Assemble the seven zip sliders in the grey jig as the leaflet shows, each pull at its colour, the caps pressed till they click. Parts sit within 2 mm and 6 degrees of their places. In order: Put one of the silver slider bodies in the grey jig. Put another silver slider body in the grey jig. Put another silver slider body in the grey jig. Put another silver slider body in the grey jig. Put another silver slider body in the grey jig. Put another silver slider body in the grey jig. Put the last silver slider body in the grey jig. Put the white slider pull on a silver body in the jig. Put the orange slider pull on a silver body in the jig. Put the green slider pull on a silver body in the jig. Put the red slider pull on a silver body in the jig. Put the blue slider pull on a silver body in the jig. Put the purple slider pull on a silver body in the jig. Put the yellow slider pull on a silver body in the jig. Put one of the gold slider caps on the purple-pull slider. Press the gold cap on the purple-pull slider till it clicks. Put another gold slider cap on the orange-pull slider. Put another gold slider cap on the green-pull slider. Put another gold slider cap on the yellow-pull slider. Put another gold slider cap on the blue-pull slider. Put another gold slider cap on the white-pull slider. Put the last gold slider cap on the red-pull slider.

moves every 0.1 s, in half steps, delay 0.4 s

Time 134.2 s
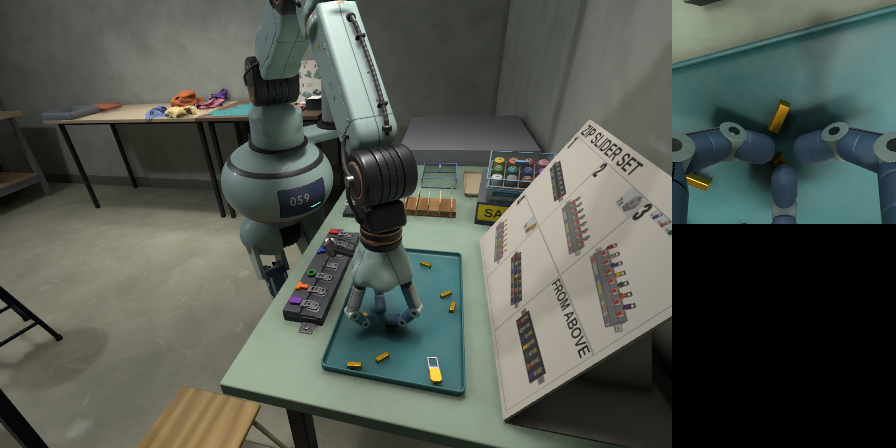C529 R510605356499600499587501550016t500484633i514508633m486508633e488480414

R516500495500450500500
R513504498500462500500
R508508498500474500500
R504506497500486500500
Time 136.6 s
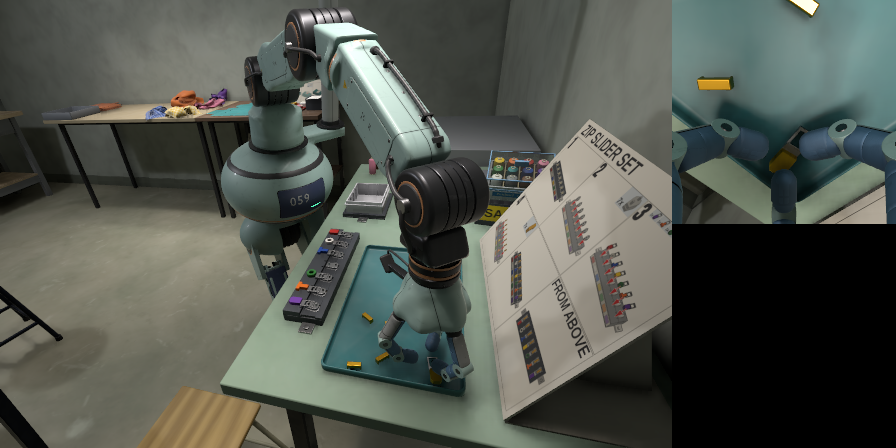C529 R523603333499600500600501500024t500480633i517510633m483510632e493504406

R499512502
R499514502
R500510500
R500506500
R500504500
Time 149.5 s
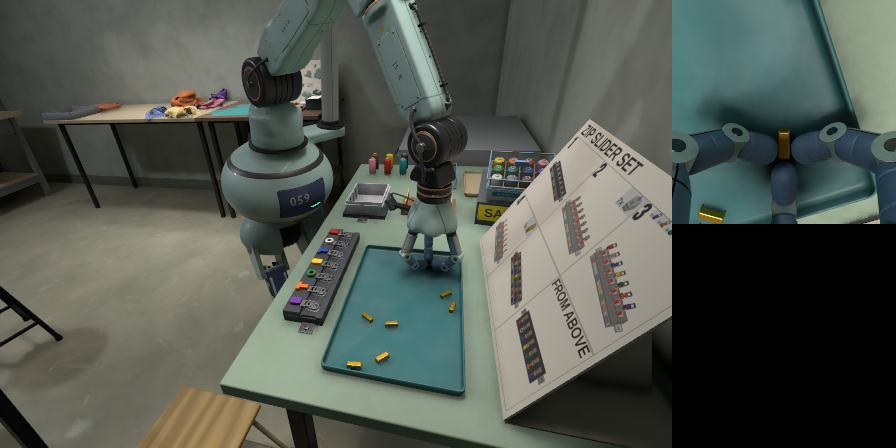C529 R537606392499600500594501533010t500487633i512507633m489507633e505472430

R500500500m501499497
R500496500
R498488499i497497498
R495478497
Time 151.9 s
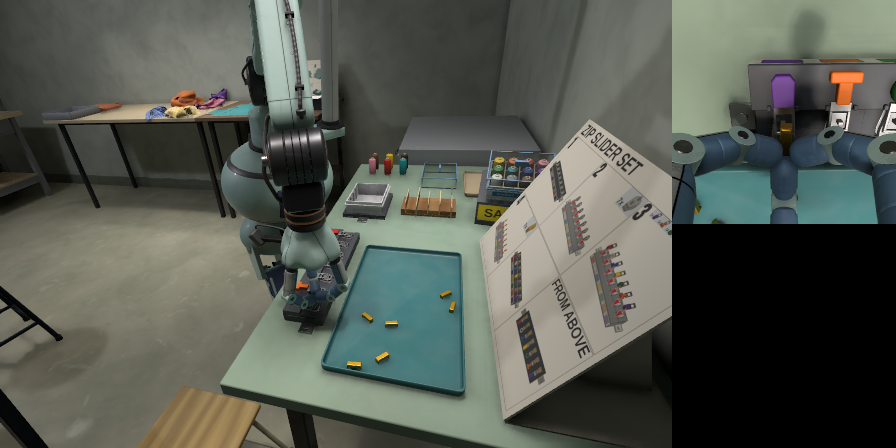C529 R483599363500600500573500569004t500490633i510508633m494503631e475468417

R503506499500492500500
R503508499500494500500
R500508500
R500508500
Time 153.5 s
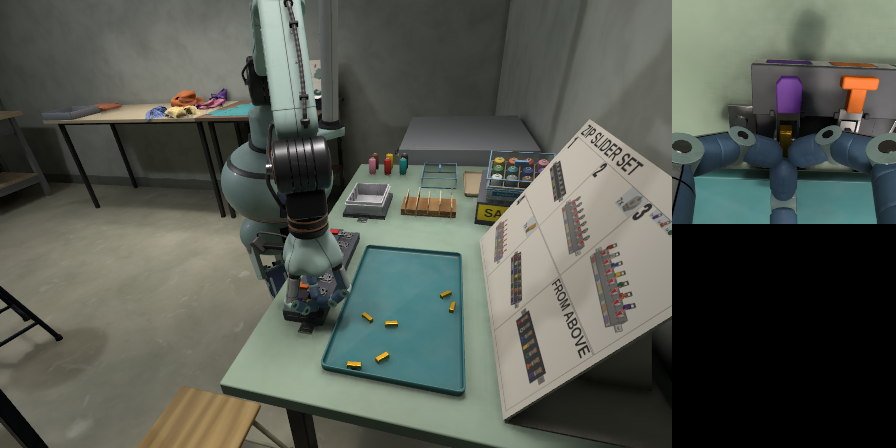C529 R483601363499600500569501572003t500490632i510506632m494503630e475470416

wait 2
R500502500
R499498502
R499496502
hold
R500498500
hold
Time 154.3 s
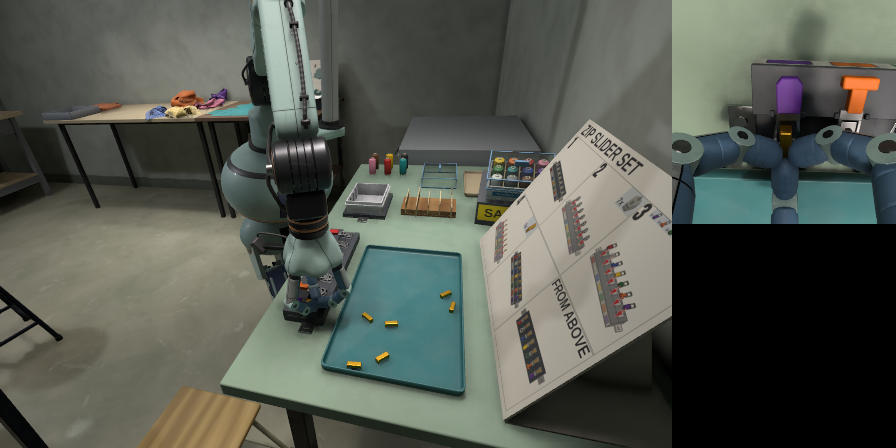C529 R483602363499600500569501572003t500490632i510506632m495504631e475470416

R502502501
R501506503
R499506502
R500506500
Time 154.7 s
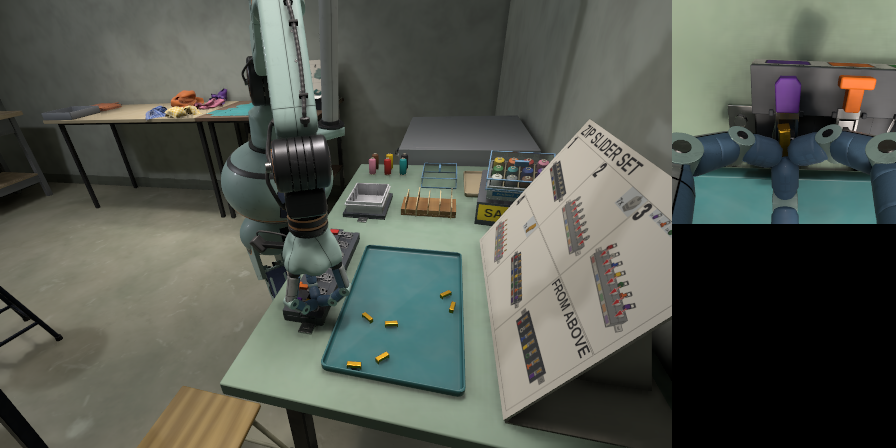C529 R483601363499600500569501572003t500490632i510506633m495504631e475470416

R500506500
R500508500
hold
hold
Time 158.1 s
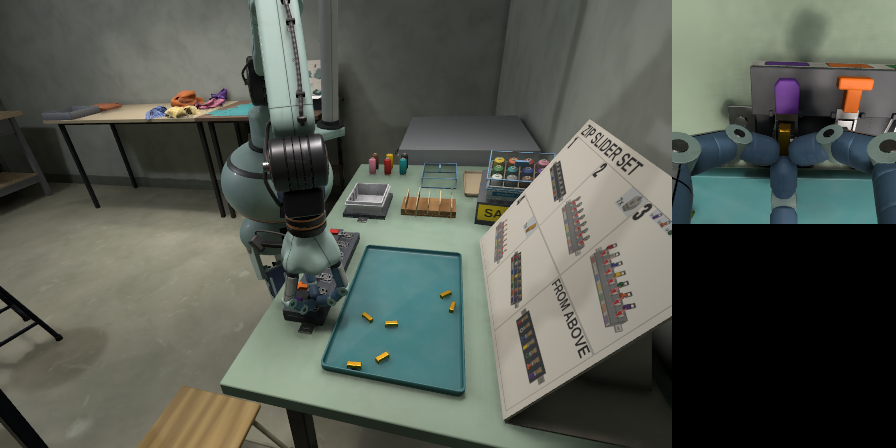C529 R483601363500600500570500571005t500488633i511506633m494503632e475470416

hold
R500500500
R500498500
R500496500
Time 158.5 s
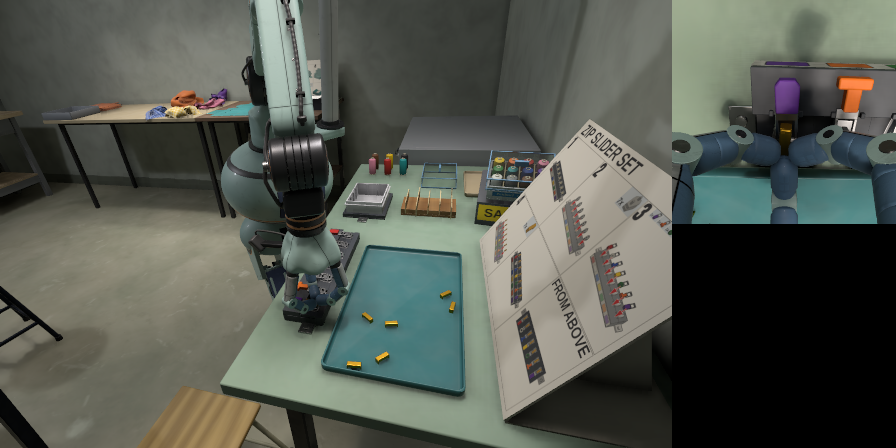C529 R483601363500600500570500571004t500489633i510507633m494503631e475470416

R500496500
hold
R500498500
hold
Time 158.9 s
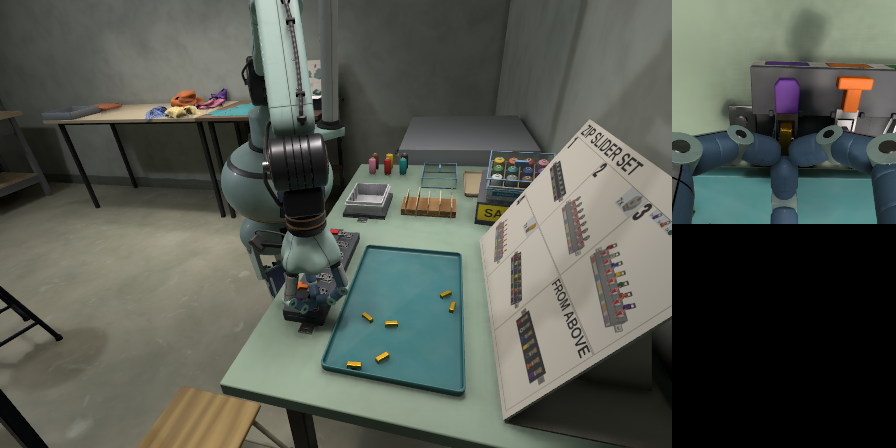C529 R483600363500600500570500571004t500489633i510507633m494503631e475470416

hold
R500500500500496500500i496496497m500500501
R503500499500494500500
R503504499
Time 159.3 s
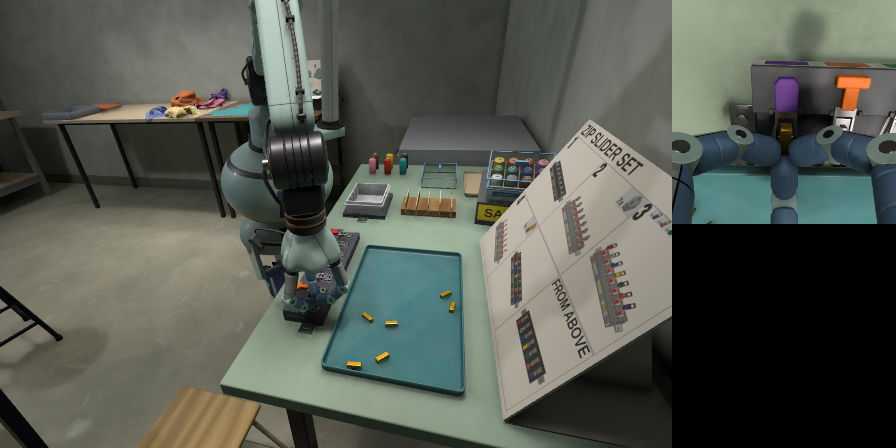C529 R483600363500600500570500571004t500489633i510507633m494503631e475469417

R500506500m501499499
R500506500
R500506500
R500508500
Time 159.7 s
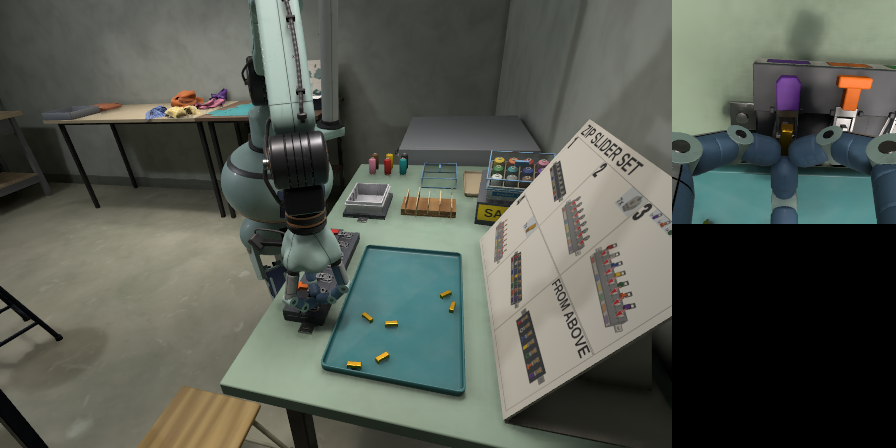C529 R483600363500600500568500573004t500489633i510507633m494504632e475469417

R500508500
R500508500
hold
Ri497495498m500500501
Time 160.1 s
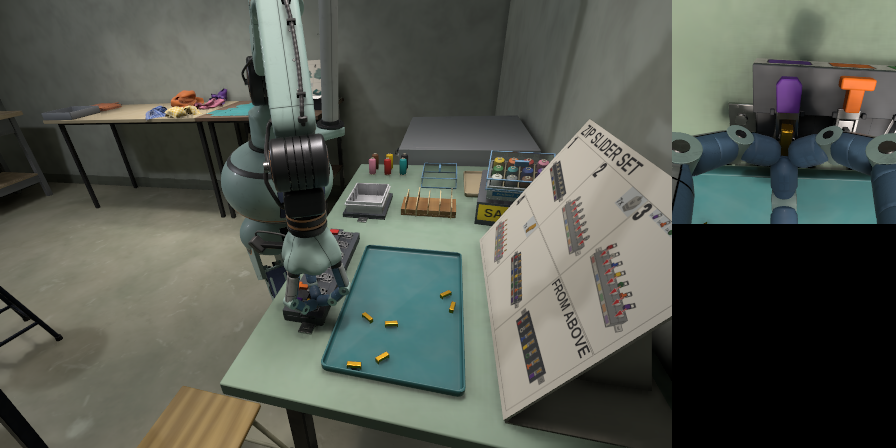C529 R483601363500600500568500573004t500489633i509507632m494504632e475470416

hold
hold
R500506500
R499508502
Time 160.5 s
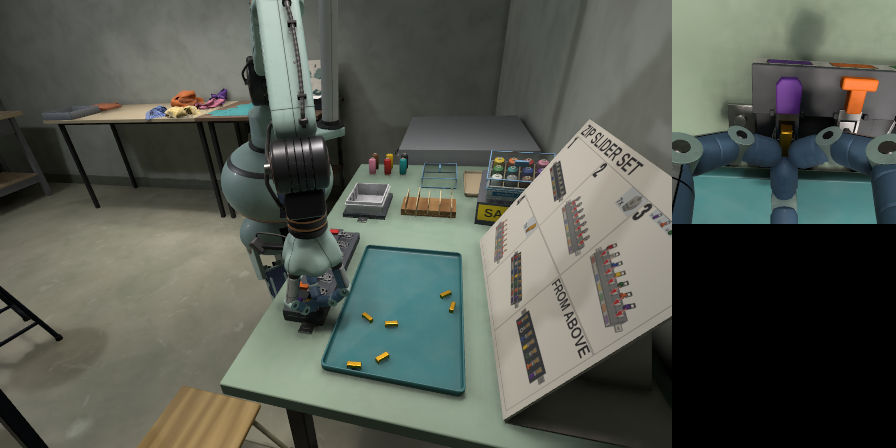C529 R483601363500600500568500573003t500489632i509507632m495503631e475470416

hold
hold
R500506500500500500500
hold
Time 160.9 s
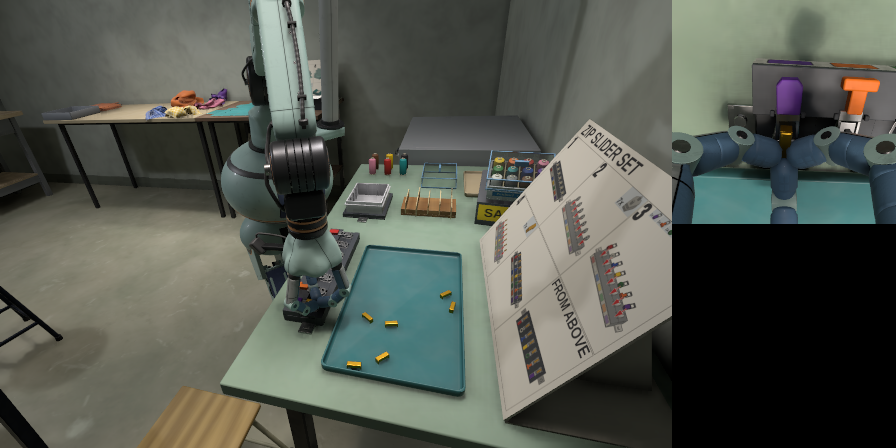C529 R483602363500600500568500573003t500489632i509506632m494503632e475470416

hold
R499508502
R499510502
Ri499496499m501500499
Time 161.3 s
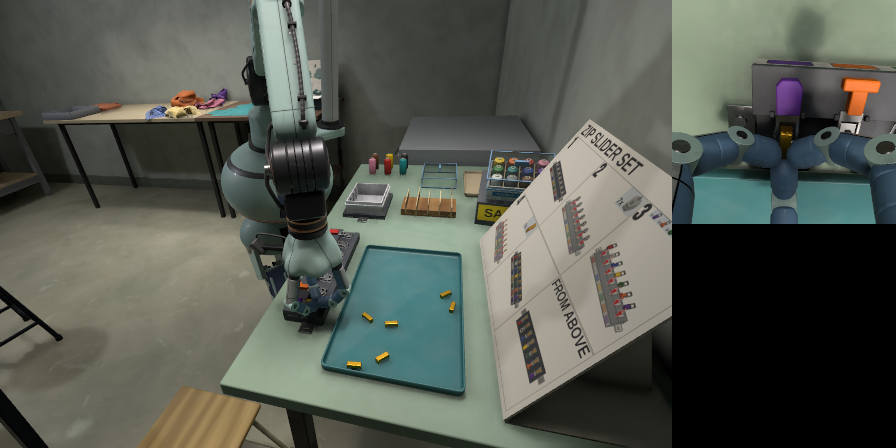C529 R483602363500600500568500573003t500489632i508506632m494503632e475470416

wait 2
Rt500503499i497495498m504498498
Rt500506497i494493495m506497495
Ri493492495m507496495
R500510500
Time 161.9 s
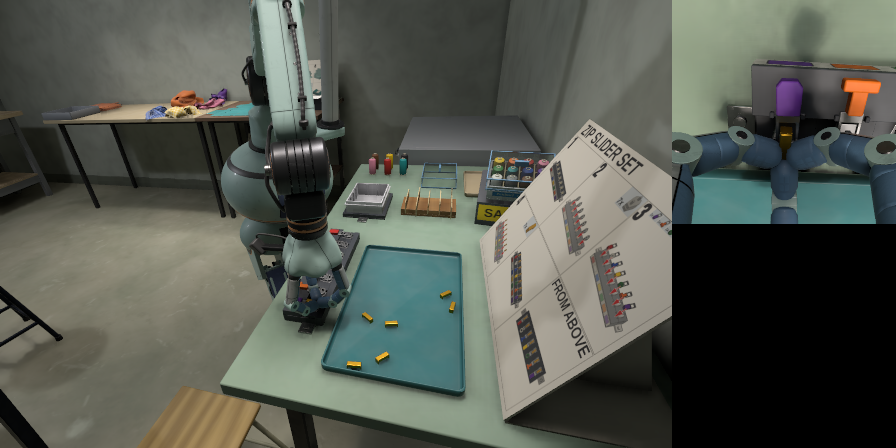C529 R483602363500600500568500573002t500489631i508506631m494504631e475471416

hold
R499512502
hold
hold
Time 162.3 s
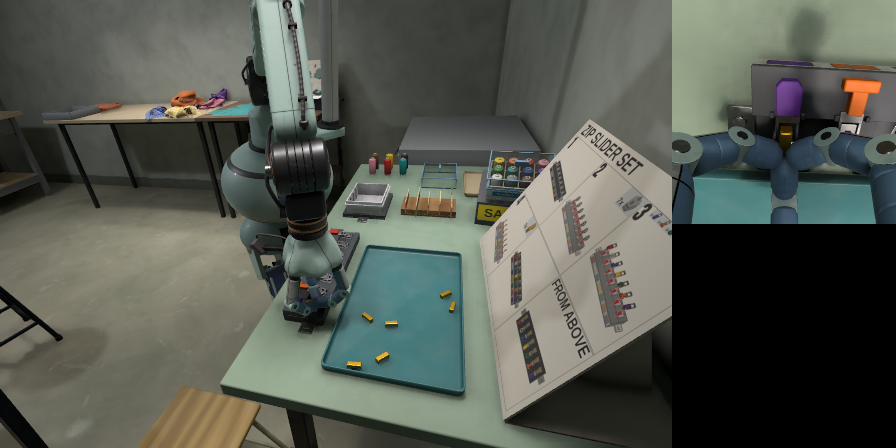C529 R483602363500600500568500573001t500490631i508506631m495503630e475471416

hold
R499504502t500503499i496496498m503498498
R499498502t500500499i499500500m501500500
R500496500t500498500i502501500m498501500
R500494500t500496500i504502500m496502500
R500492500
R500492500
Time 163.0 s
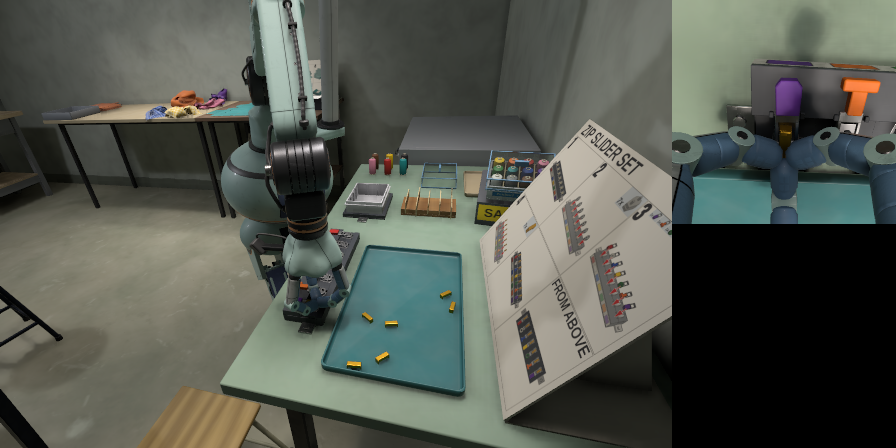C529 R483602363500600500568500573001t500490631i508506631m495503631e475471416

R500484500m495503501
R503476499t500499501i501500501
R523474494500496500500i502500501m496503502
R549476485500490500500t500499501
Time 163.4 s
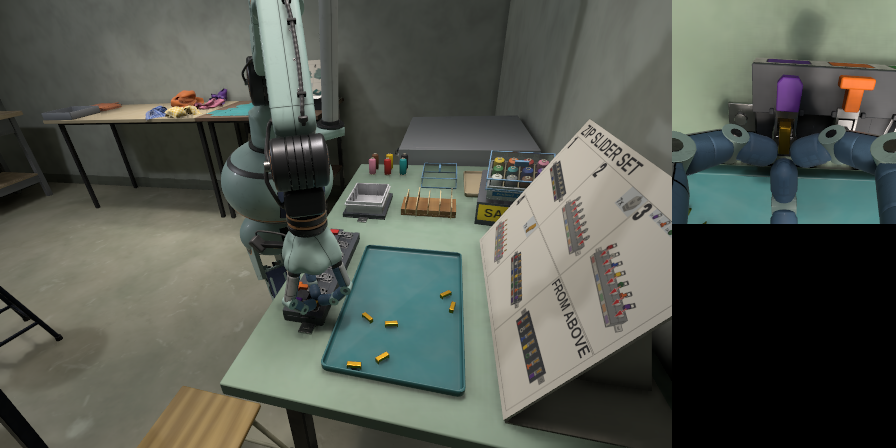C529 R483600363500600500568500573009t500486631i511508631m492505631e475470416

R575486479500484500500m498501501
R591496474500482500500
R593504475500482500500
R586510475500484500500
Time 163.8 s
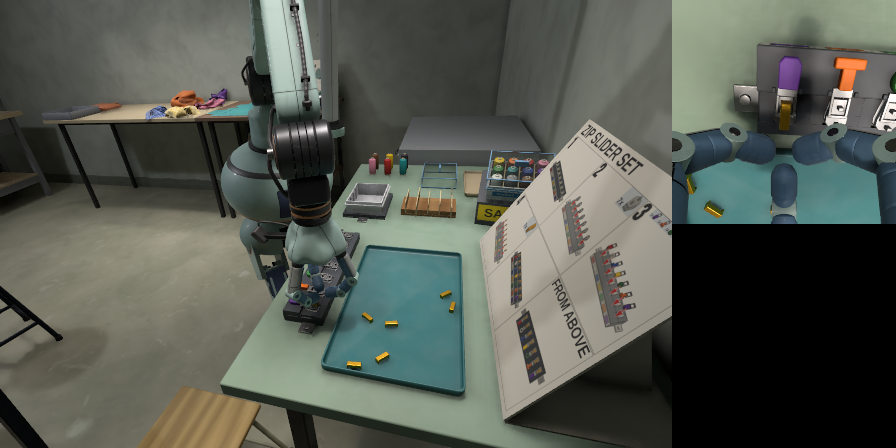C529 R485596362500600500567500574013t500485632i513508632m488507632e476467418

R567522481498488499500
R548534487498492499500
R527536492
R513528498501498498500
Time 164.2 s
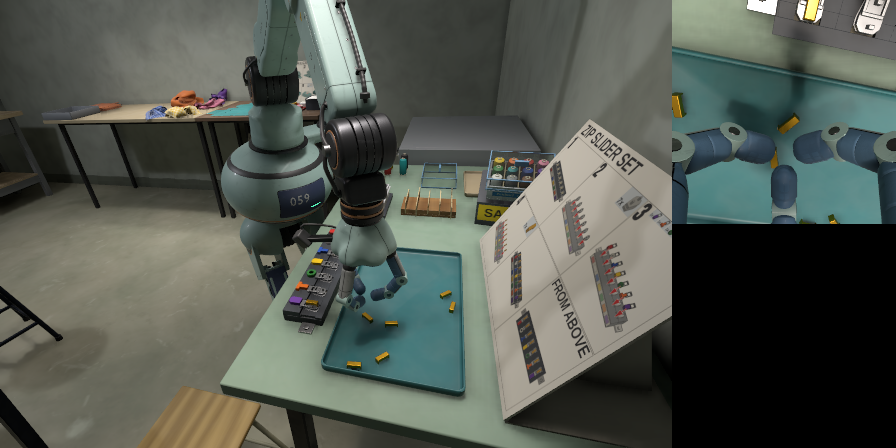C529 R506595356499600500556501583016t500485632i514508632m486508633e484472417

R504516500
hold
R498500499498500499500
hold
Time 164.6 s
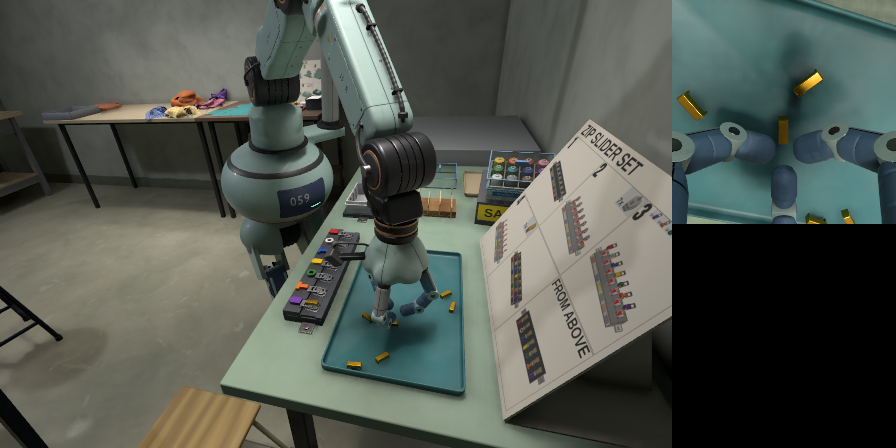C529 R515601354499600500552501586016t500485632i514508632m486508633e490480415

hold
R500506500
R500512500
R500514500
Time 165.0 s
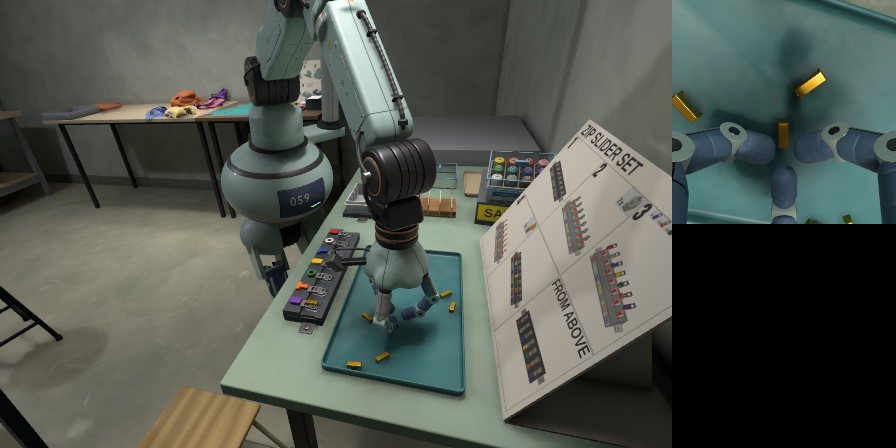C529 R515603354500600500551500586016t500485632i514508632m486508633e491482414

R500512500t500505500i496498500m504497500
R500508500
R500504500t500505500i496498500m504498500
R500502500t500504500i496498500m505498500
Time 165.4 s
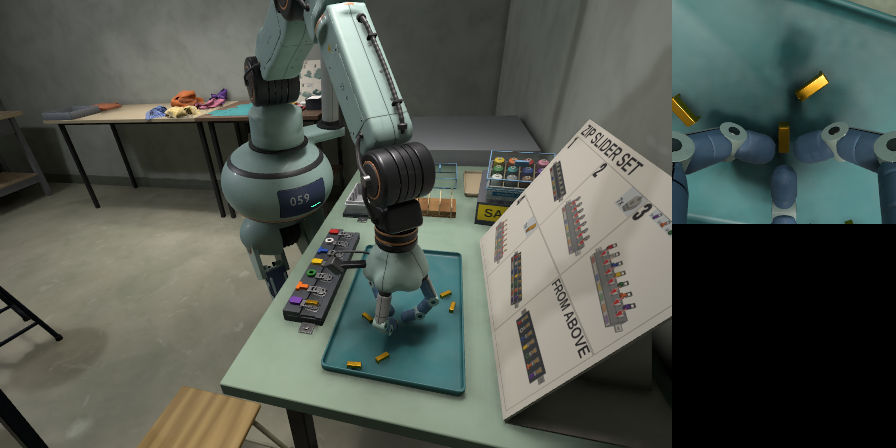C529 R515604354500600500551500586016t500485632i514508632m486508633e491483414

Rt500499500i500499500m505498500
Rm505497500
Rt500502499i498498498m501499499
R500500500t500504498i496498497m502499497
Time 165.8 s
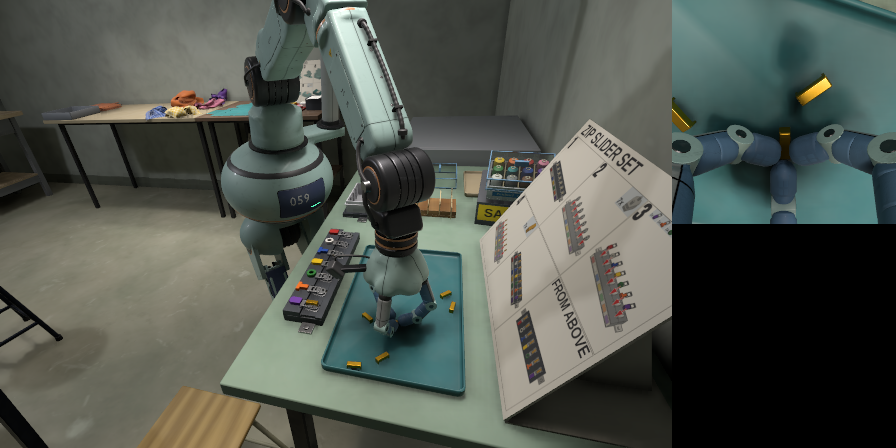C529 R515606354500600500551500586008t500489633i511507633m490506633e491484413

R500496500m501500498
R500490500i496497497
R499480502
R492468507500502500500
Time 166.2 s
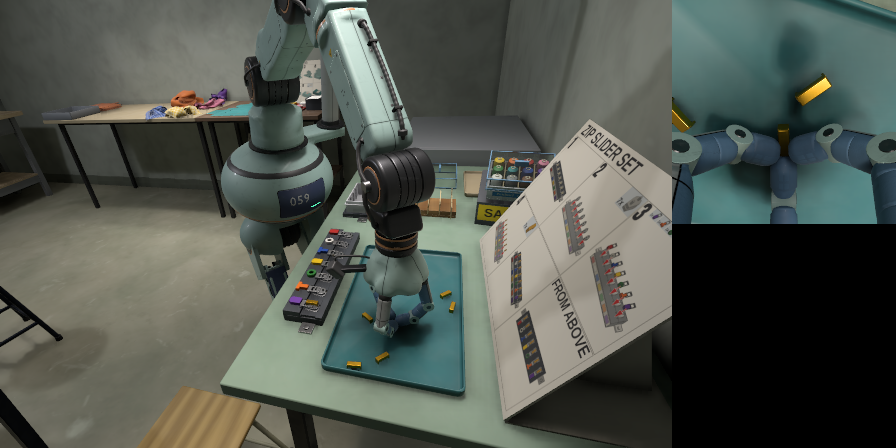C529 R515606354500600500551500586005t500489633i511506633m493504633e491484413

R480458512500506500500
R460458524500510500500
R442464537502516501500
R428480545502520501500
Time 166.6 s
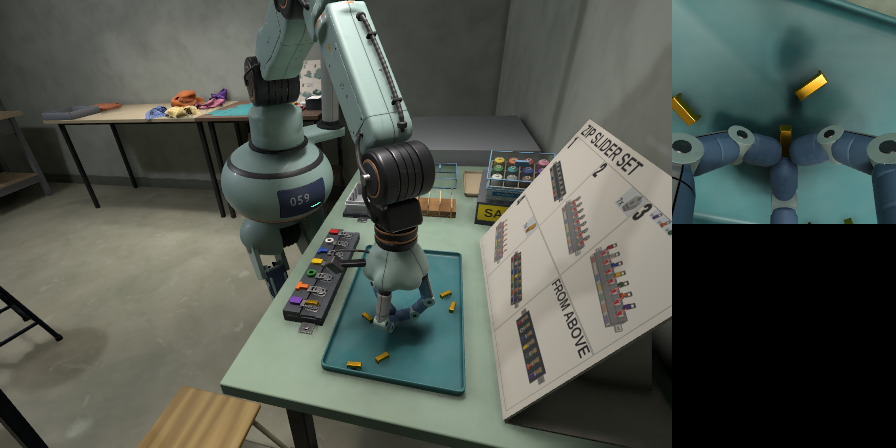C529 R515603354500600499552501586005t500489633i510507633m494504631e491482414

R421494551500522500500
R425502546500520500500i497496497
R434504542502518501500
R449510532502516501500
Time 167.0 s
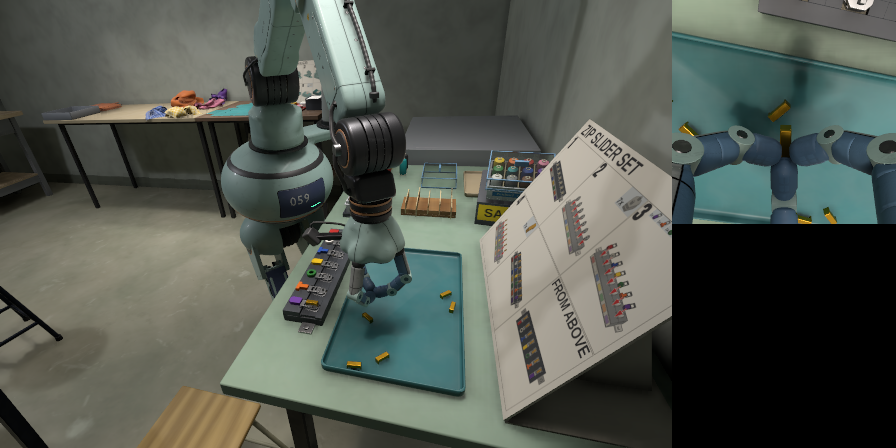C529 R505594360500600499560500580005t500489633i510507633m494504631e486472418

R463516523502512501500m500501500
R479520514501506503500
R493518505
R500510500m501499499
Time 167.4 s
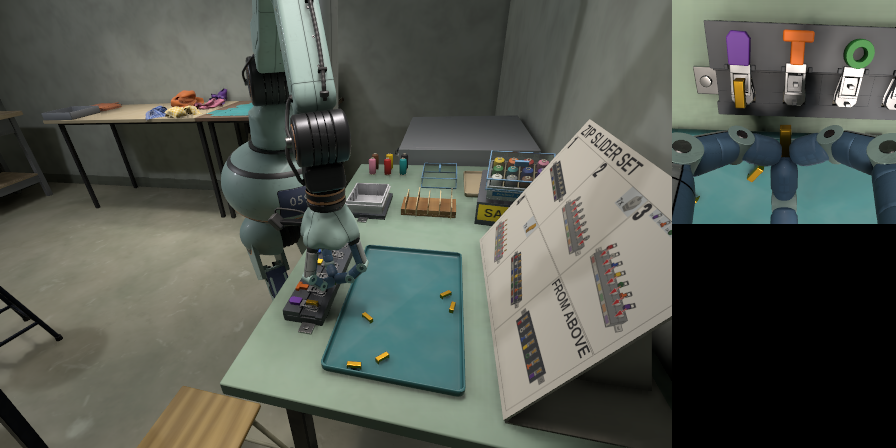C529 R490595370500600499571500571005t500489633i510507633m494504631e478464422

hold
R500500500
hold
hold
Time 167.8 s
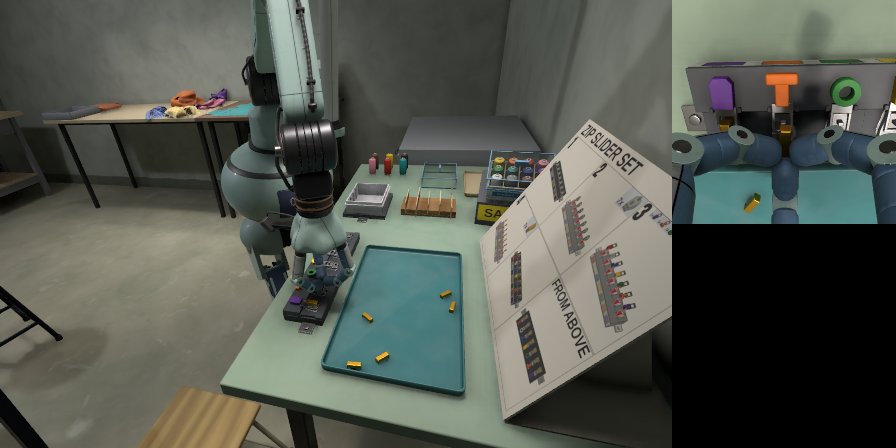C529 R486599373499600500574501568005t500489633i510507633m494505631e477464421

R498504499500502500500
R498506499
R498508499
R500508500i497495497m501500500
R500508500
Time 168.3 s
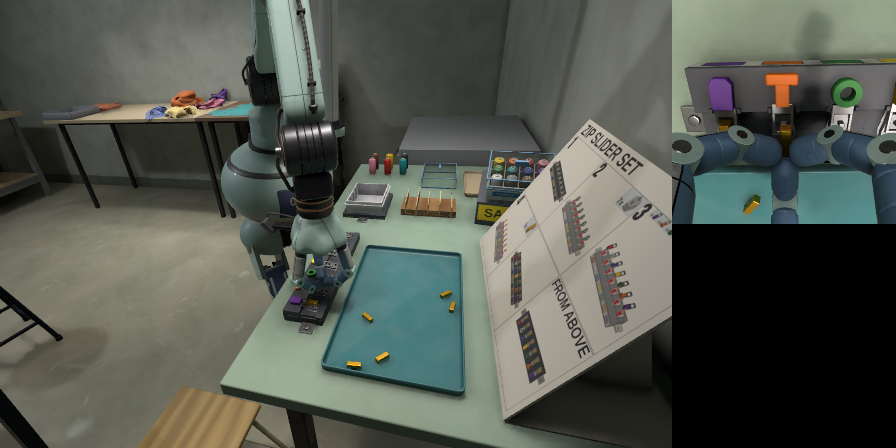C529 R486599373499600500573501568005t500489633i510507633m494504631e477464421

R500508500
R500508500
R500508500
hold
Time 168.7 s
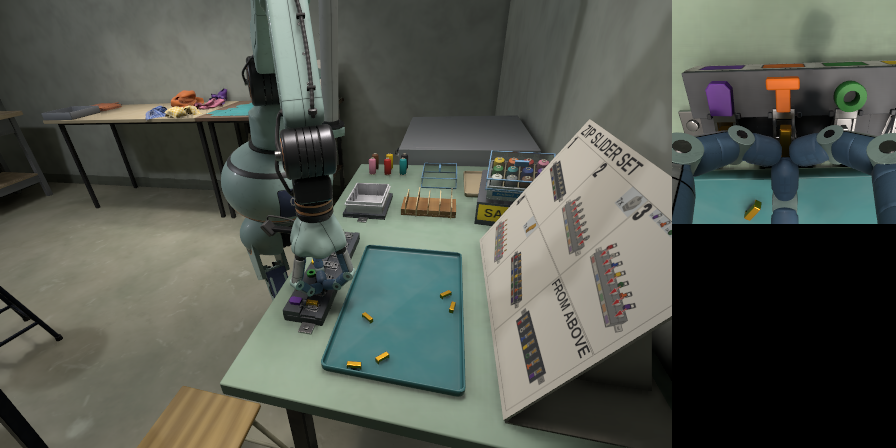C529 R485600372499600500574501567005t500489633i510507633m494504631e477465420

hold
R500504500t500502499i498497499
R500502500t500500501i499500500
R500500500t500498500i502501500m498501500
Rt500495500i504502500m496502500
R500498500
R500494500i502501500m494503501
R500486500
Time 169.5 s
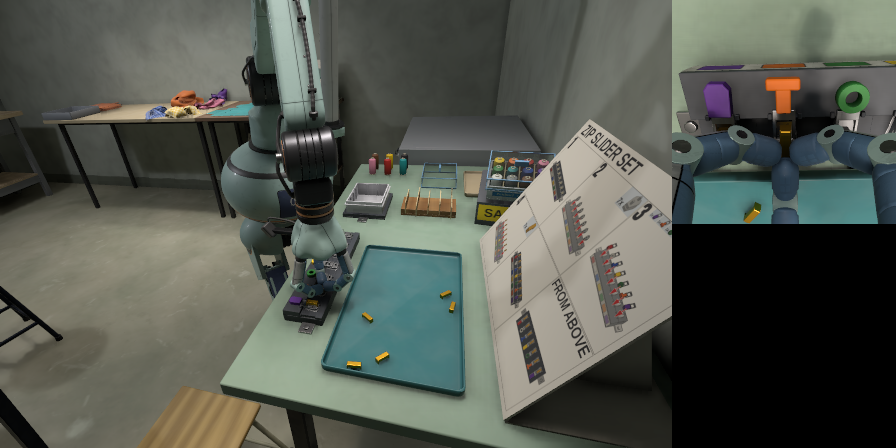C529 R485601372499600500574501567005t500489633i511507633m494504631e477466420

R503480499501502498500i500499500
R515476490501512498500
R527474478500526500500m499500501
R544484465499542502500
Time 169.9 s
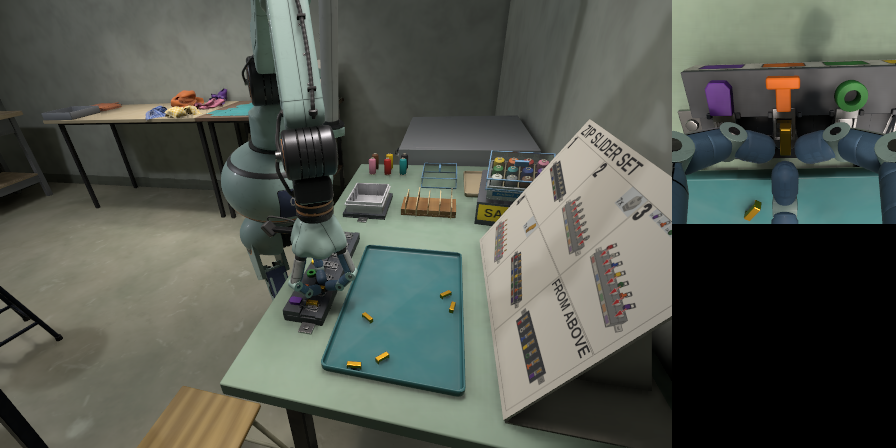C529 R485600372499600500574501567014t500484633i514509633m489507632e477465420

R559494454500552500500
R562504452500554500500
R556512455498552499500
R540524467498540499500
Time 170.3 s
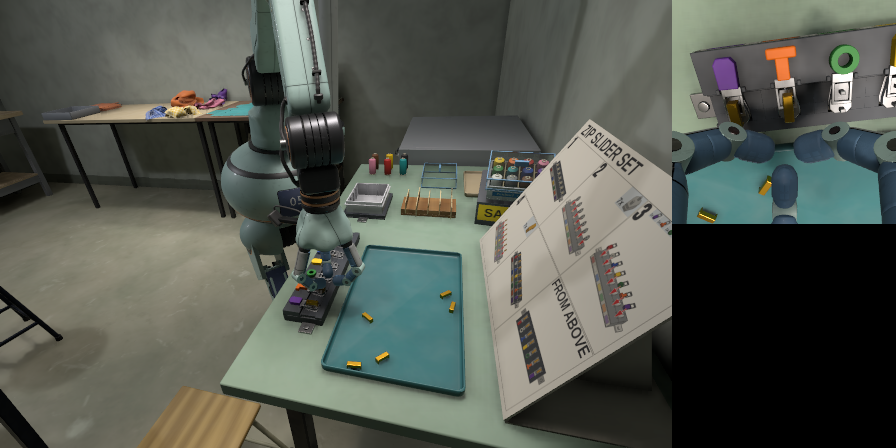C529 R490595369500600500583501556016t500484633i514508633m487508632e478464422

R527532478500526500500
R516532488498514499500
R507524495
R501514498
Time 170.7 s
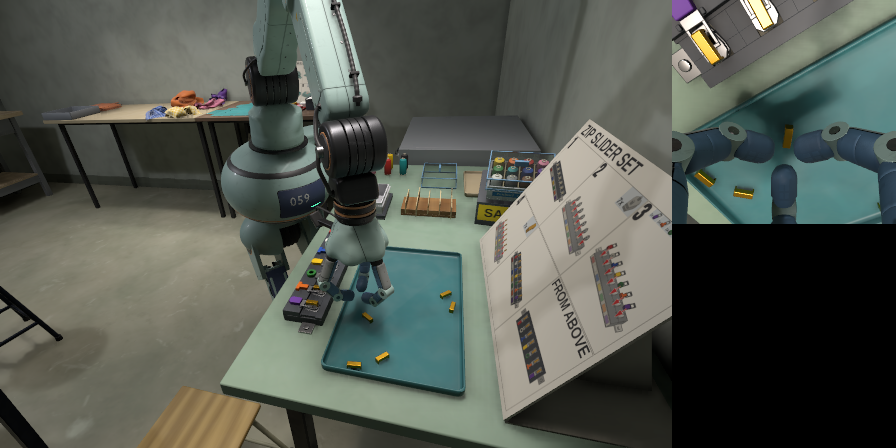C529 R501596360499600500597501524016t500484633i514508633m486508633e483471418

R500504500500500500500
hold
R500500500
hold
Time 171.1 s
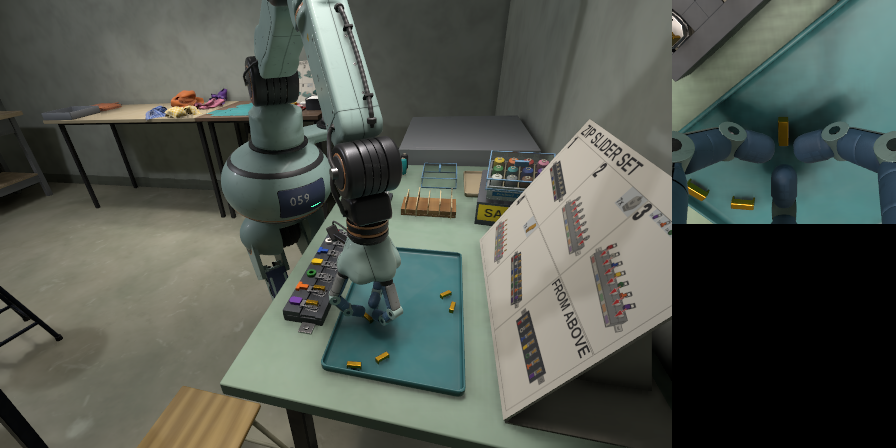C529 R505602357499600500599501511016t500484633i514508633m486508633e486477415

R498506499
R500512500
R500514500
R500512500t500505500i495497500m505497500
R500508500
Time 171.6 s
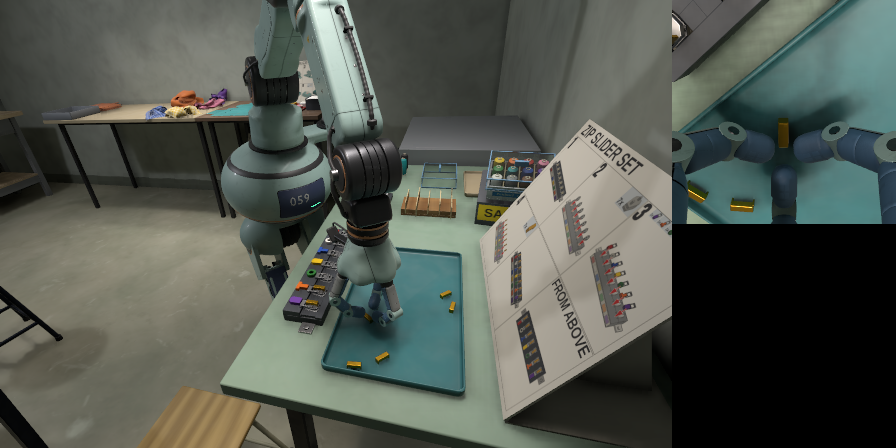C529 R505603357499600499599501511016t500484633i514508633m486508633e486477415

R500504500t500505500
Rt500505500i495497500m505497500
Rt500500499i499499499m505497499
hold
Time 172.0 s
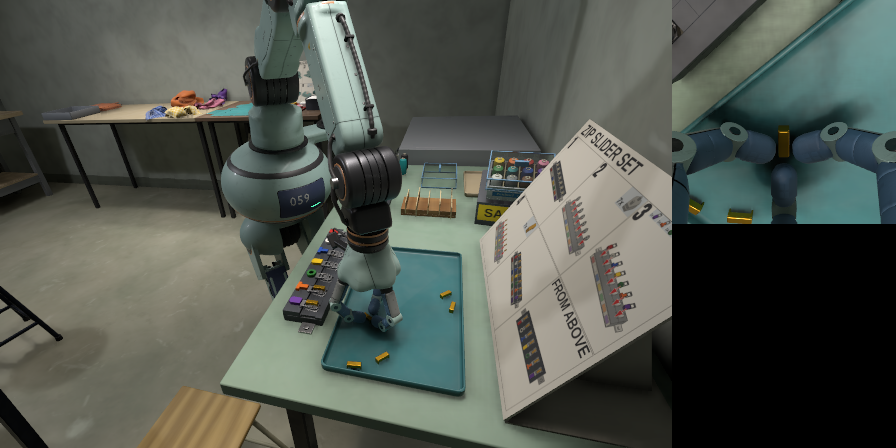C529 R505605357499600500599501511014t500485633i513508633m487508633e486479414

Rt500503497i496497496m503498497
R500500500m501499498
R500496500
R500488500m500500499
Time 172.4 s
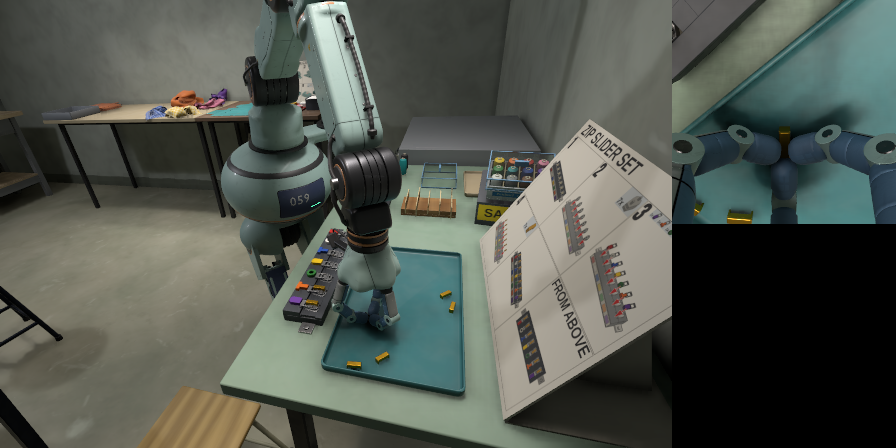C529 R505606357499600500599501511006t500488634i510506634m493504633e486479414

R498476504500498500500
R492460511500492500500i497496497
R484452526500482500500
R468458551501462498500
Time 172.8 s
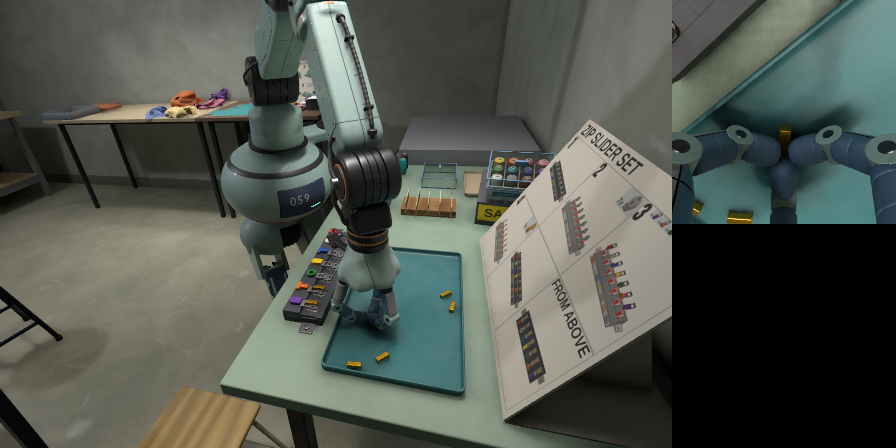C529 R505605357499600500599501511005t500489633i510507633m493504632e486479414

R452474572502446501500
R448488576502444501500
R452498572502448501500
R459508560502456501500
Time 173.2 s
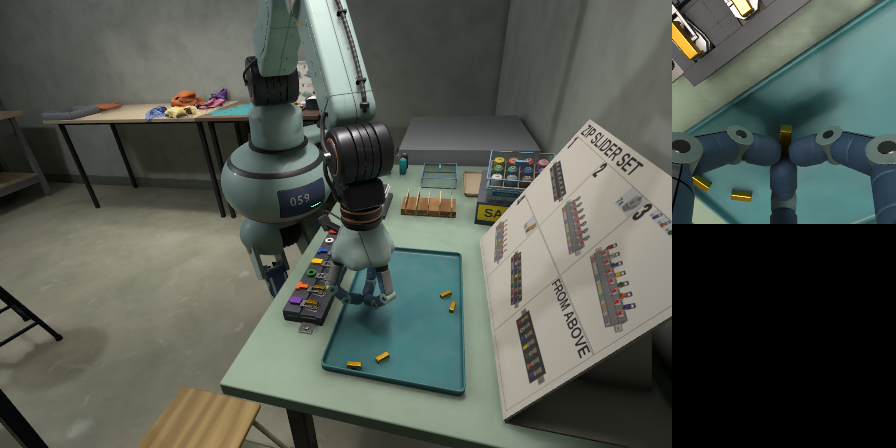C529 R503597361500600499598500522005t500489633i510507633m493504632e485472417

R468516547502466501500
R483520527500480500500
R494520511500492500500i497495497m501501500
R499512502
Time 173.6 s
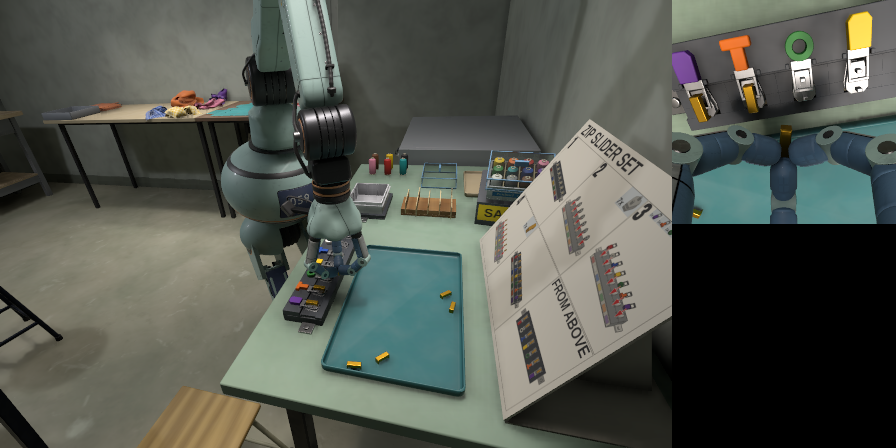C529 R492595377500600499581501558005t500489633i510507633m493504632e480461425

hold
hold
R498504499500496500500
R498508499500492500500
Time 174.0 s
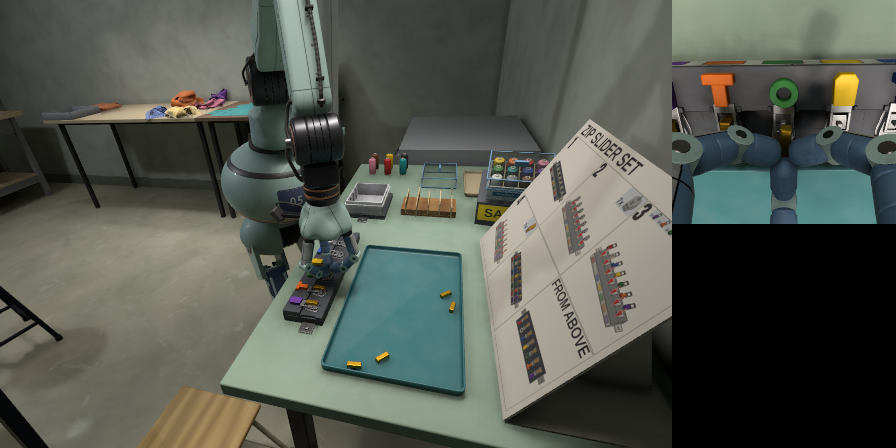C529 R489599382500600500573500569005t500489633i510507633m493504632e479460425

R500508500m501499499
R500508500
R500508500
R500506500
